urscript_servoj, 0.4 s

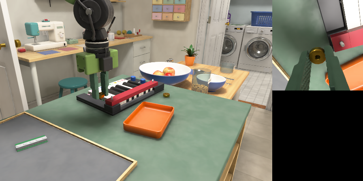R joints 0 30 112 0 37 -141, 766 -1 907, 0 0 -100, 63 78 0, 23. Torso joints 531. Camera 910 -559 1158, -6 93 -37, 100 7 1
servoj([0.0023, 0.5268, 1.9562, 0.0043, 0.6543, -2.4688])
rq_move(198)
set_torso([0.531])

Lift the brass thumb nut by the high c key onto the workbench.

servoj([0.0214, 0.5628, 2.0099, -0.0066, 0.5688, -1.9430])
rq_move(218)
